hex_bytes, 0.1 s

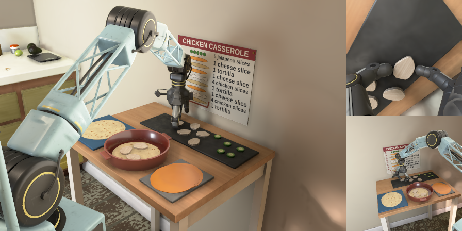R 29 622 1341, -1 100 2, 14 -2 99, 47, tips 0 -36 157, 30 124 157, 0 34 160, -30 124 158. Base. Camera 1496, 1 40 92, 100 -2 0

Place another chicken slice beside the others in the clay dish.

800800800800800800B458008008008008008008007E8800800800800800800800
